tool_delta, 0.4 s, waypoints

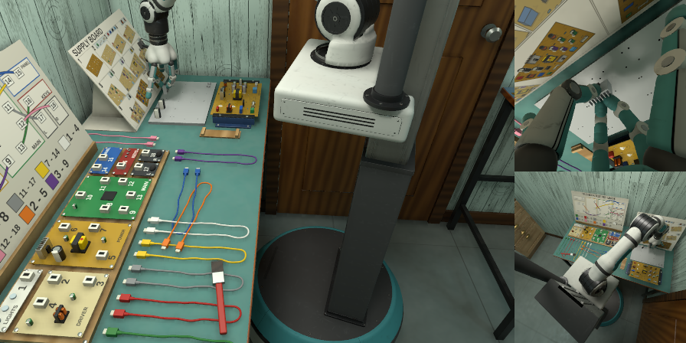R -320 608 1256, 0 100 0, 100 0 -3, 8, tips 0 -12 146, 104 -34 137, 6 10 146, -6 10 146, -103 -33 138. Base. Camera 1461, 1 62 78, 100 -1 0

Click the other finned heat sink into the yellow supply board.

R498547464502499446492t500522485i496501504m490483488r510484488l503501502 B500500500
